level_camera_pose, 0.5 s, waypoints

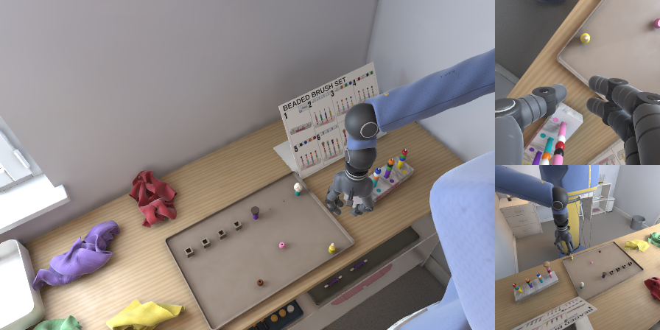R 239 1087 666, 0 100 0, -93 0 37, 25, tips 0 -25 177, 15 23 178, -15 23 178. Base. Camera 1258, -5 79 61, 100 6 0
R560772416500600500407500537025t500500500i500500500m500500500 B500500500

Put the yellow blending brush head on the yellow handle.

R551783404499600500401499487026t500499500
